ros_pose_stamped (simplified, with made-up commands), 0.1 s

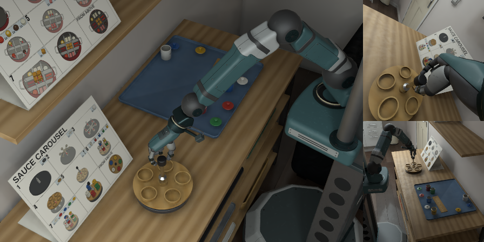R 398 532 172, 0 0 -100, 55 83 0, 20, tips 11 22 125, 18 71 125, 7 44 70. Base. Camera -294 1330 1473, 42 -55 -73, -79 -61 0
pose: {position: {x: 0.3980, y: 0.5325, z: 0.1716}, orientation: {x: 0.290, y: 0.957, z: -0.001, w: 0.000}}
gripper: {position: 0.0204}
thumb: {thumb_x: 0.0110, thumb_y: 0.0218, thumb_z: 0.1247}
index: {index_x: 0.0182, index_y: 0.0706, index_z: 0.1253}
middle: {middle_x: 0.0069, middle_y: 0.0439, middle_z: 0.0699}
base: {forward: 0.0000, left: 0.0000, turn_left: 0.000}

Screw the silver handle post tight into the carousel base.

pose: {position: {x: 0.3982, y: 0.5324, z: 0.1716}, orientation: {x: 0.290, y: 0.957, z: -0.001, w: 0.000}}
gripper: {position: 0.0105}
thumb: {thumb_x: -0.0050, thumb_y: 0.0298, thumb_z: 0.1237}
index: {index_x: 0.0332, index_y: 0.0626, index_z: 0.1243}
middle: {middle_x: 0.0069, middle_y: 0.0439, middle_z: 0.0692}
